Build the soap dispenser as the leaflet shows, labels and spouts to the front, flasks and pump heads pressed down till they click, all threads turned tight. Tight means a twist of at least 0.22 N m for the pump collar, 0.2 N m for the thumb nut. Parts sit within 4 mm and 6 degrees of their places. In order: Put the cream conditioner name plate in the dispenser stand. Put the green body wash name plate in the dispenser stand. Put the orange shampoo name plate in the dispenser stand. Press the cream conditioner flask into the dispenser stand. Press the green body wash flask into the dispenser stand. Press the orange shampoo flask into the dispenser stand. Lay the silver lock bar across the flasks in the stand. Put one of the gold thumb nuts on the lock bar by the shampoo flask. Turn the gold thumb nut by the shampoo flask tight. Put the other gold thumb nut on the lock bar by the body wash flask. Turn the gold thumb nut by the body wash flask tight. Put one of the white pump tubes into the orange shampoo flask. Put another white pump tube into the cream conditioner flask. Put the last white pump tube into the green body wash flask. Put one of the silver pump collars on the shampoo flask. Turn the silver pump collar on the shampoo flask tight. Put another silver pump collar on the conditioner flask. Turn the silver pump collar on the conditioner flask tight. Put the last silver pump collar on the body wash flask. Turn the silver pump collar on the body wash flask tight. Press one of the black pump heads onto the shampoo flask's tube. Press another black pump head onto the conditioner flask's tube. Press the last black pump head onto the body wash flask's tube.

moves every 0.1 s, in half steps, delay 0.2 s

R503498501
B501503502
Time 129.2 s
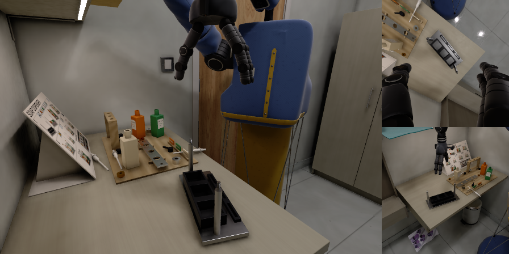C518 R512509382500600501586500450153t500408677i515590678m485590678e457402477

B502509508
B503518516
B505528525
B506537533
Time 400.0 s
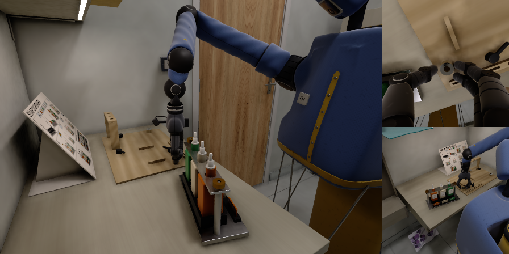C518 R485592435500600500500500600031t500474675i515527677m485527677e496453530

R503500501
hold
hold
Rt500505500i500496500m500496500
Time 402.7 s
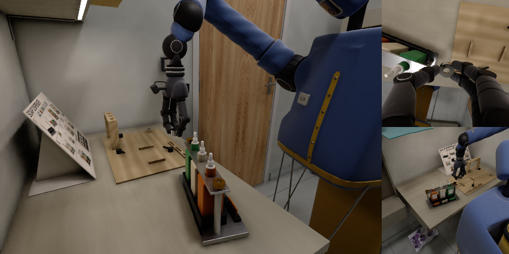C518 R487554415499600497437502578023t500477676i515523677m485522677e510427518

R535452418497428504500
R538460414496428505500
R540466413497430506500e520472440
R543472411497430506500e521472434
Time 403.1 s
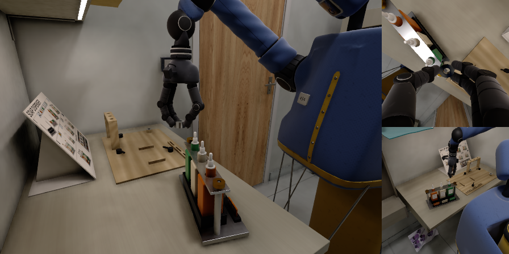C518 R494543398499600495406500534023t500477676i515523677m485522677e515419505

R551480409498432508500
R552488411498436508500
R542496430497450506500
R530504450498466505500
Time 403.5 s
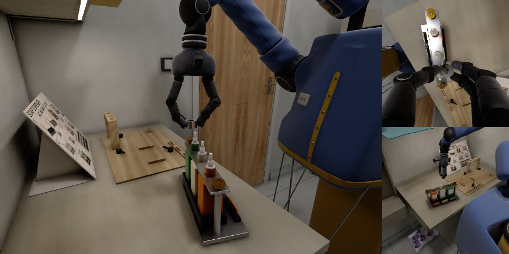C518 R503538378497600492402495482023t500477676i515523677m485522677e520412488

R526506459497474504500e537470455
R525506457497474504500e587434438
R527506461498476505500e605428428
R523514467500480504500e589450432
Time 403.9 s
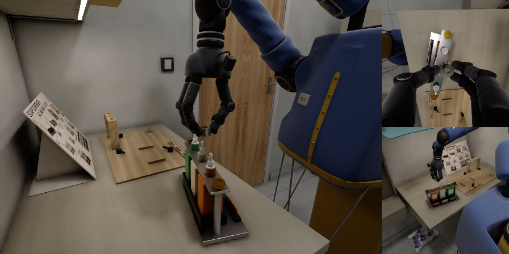C518 R509539367496599490410492457023t500477676i515523677m485522677e530404476

R513518477499488503500e553474451
R502518487498494501500e515496476
R498512496e494504494
R501506502e493504499
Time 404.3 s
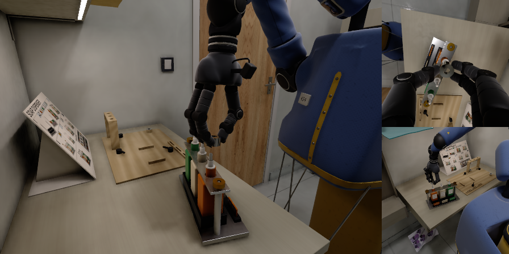C518 R513542360494599490417489446023t500477676i515523677m485522677e543397464

Re496502502
hold
hold
hold
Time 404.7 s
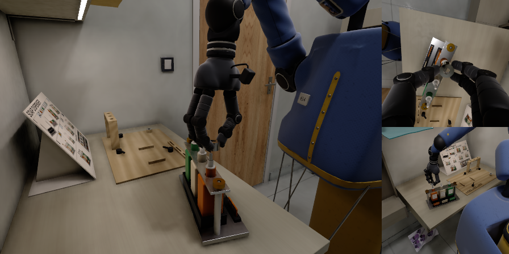C518 R513544361494599489417489445023t500477676i515523677m485522677e543398464

hold
hold
R501502497505500497500e507500476
R498504496512500493500e518498454
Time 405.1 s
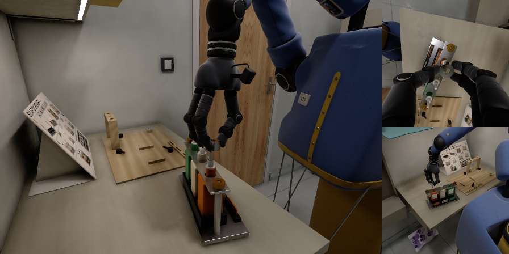C518 R513544361494599489417489445023t500477676i515523677m485522677e543398464

R498504492516500492500e523500445
R497506495514500492500e519504447
R499518498509500495500
R500530500
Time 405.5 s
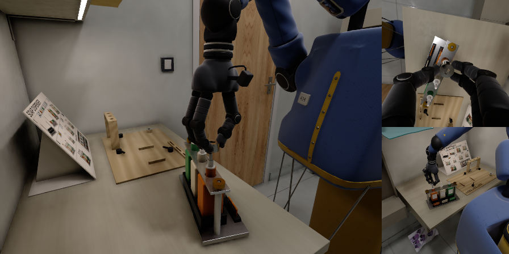C518 R512545360499600498417498445023t500477676i515523677m485522677e548397454

R502534499
R502530499e487514484
R504520500e492510489
R504510498t500515494m500486495e493508495
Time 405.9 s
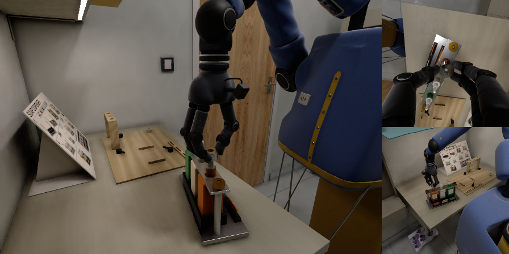C518 R511551360501600500416501445023t500477676i515523677m485522677e545400450

R502504499e494506497
Re495504498
hold
hold
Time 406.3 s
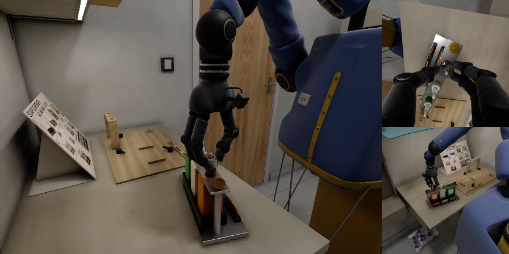C518 R512554360500600500417501445023t500477676i515523677m485522677e545401450

hold
R504498500499500498500
R505502502
R504506500497500499500
R504510498
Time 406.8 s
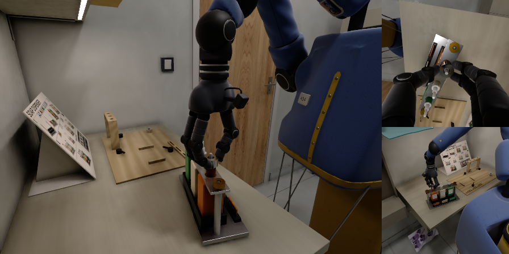C518 R512554360501600500416501445023t500477676i515523677m485522677e544401450

R502510499
R502498499
hold
hold
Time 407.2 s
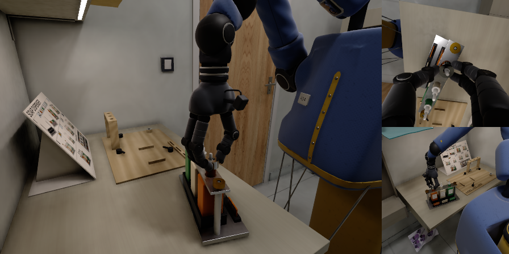C518 R512555360501600498417500445023t500477676i515522677m485521677e543401451

hold
hold
hold
R501502497
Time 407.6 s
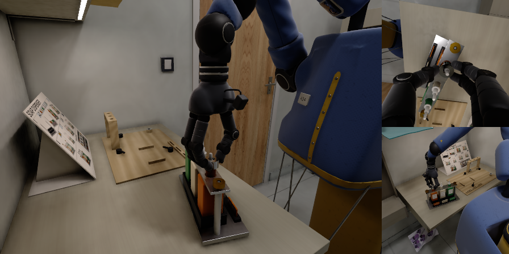C518 R512555360501600499417500445023t500477676i515522677m485521677e543401451

hold
R503502496
R505502497
R505502502
hold
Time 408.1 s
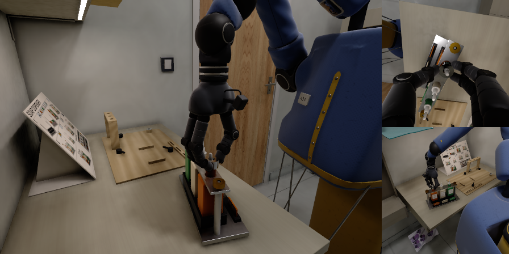C518 R512555360501600499416500445023t500477676i515522677m485521677e543401451

R504502503502500499500
R501502502
R498502501
R499502498
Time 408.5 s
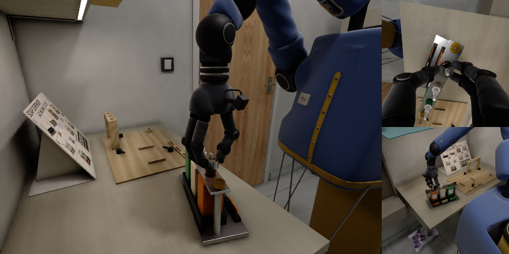C518 R512555361501600499417501445023t500477676i515522677m485521677e543401451

R500502496
R502502495
R503504496
R504500500
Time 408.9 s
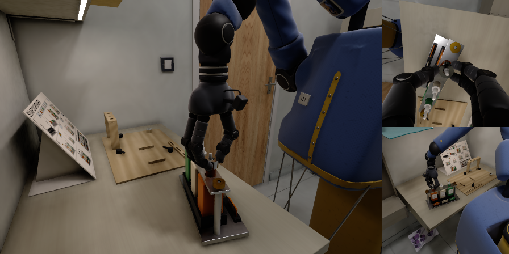C518 R512555360502600499416501445023t500476676i515522677m485521677e543402450

hold
hold
hold
hold
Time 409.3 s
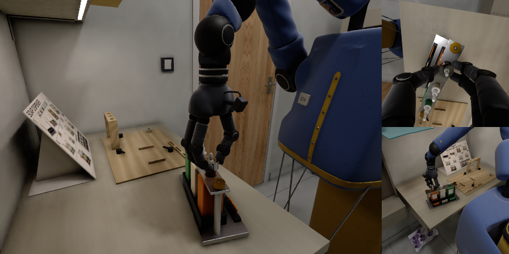C518 R512556361502600499416501445023t500476676i515522677m485521677e543402450

R502502499
R502506499
R502508499
R502506499
R504504500
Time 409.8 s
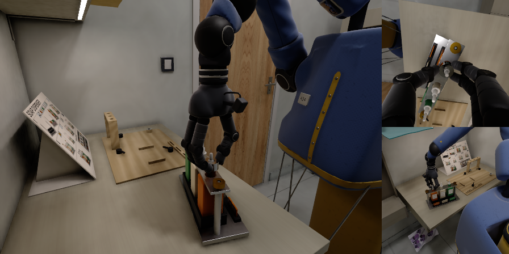C518 R512557360502600499416501445023t500477676i515522677m485521677e542402450

hold
R502498499
hold
hold
